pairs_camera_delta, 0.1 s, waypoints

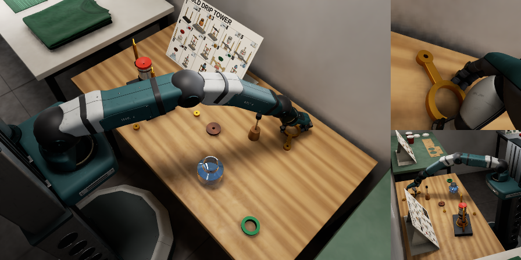R 382 -4 1156, -2 48 88, 99 -12 8, 61, tips 16 8 124, 23 85 125, 6 84 125. Base. Camera 966, 0 -57 -82

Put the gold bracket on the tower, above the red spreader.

position x=-3 y=-25 z=-33 rotation rx=+0.0 ry=+0.0 rz=+0.1 grip=-15 thumb thumb_x=+1 thumb_y=+28 thumb_z=-4 index index_x=-1 index_y=-15 index_z=-1 middle middle_x=+0 middle_y=-14 middle_z=-2 | base forward=+0 left=+0 turn_left=+0.0
